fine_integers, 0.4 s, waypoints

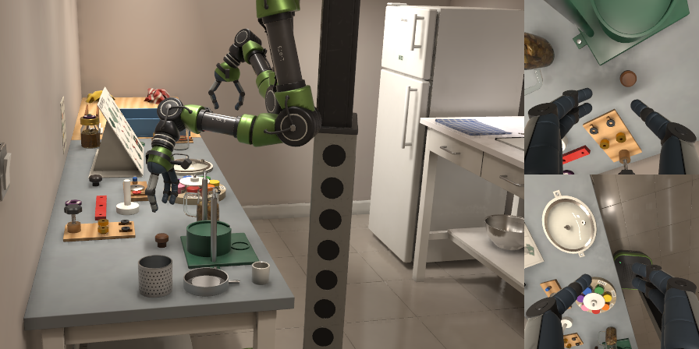R 276 -416 263, 0 0 -100, -98 -18 0, 56, tips 0 -37 145, 12 36 147, -12 36 146. L 329 247 111, 0 -1 -100, 25 97 -1, 54, tips 0 36 145, 12 -35 147, -12 -35 147. Base. Camera -129 1826 665, 12 -95 -28, -99 -13 3
27603,-41632,26275,-24099,20134,21,5589,0,-3693,14535,1152,3607,14675,-1151,3605,14645,32922,24694,11133,-3902,-31146,148,5363,0,3581,14535,1152,-3500,14691,-1152,-3483,14664,0,0,0

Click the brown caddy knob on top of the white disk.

27611,-41639,26269,-24103,20137,31,5609,0,-3621,14563,1151,3639,14678,-1152,3576,14720,31860,28566,6797,-622,-31341,-47,5409,0,3605,14538,1151,-3531,14693,-1152,-3509,14664,7,2,0
